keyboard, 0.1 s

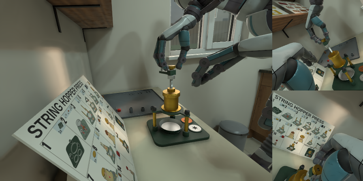R 131 55 468, 0 100 2, -100 0 4, 29, tips 21 34 153, 34 83 155, 9 83 155. L 198 109 251, -27 89 35, 54 45 -71, 119, tips 21 14 152, 30 -130 154, 6 -130 154. Base. Camera 344, -2 30 95, 100 7 0

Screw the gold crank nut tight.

R> w1 q9
